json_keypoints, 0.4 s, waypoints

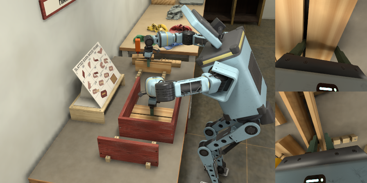R 666 -235 82, 0 -1 -100, -16 99 -1, 24. L 443 261 20, 1 0 -100, 16 -99 0, 91. Base. Camera -59 1610 1117, 35 -76 -55, -92 -39 -3
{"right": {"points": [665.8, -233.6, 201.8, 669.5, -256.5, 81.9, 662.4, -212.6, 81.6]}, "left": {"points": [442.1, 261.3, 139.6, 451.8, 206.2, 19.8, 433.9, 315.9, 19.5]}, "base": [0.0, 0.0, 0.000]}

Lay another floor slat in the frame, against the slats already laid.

{"right": {"points": [665.8, -233.6, 201.7, 667.9, -246.1, 81.8, 664.2, -223.0, 81.6]}, "left": {"points": [442.0, 260.8, 139.6, 450.4, 213.0, 19.7, 434.8, 308.4, 19.5]}}
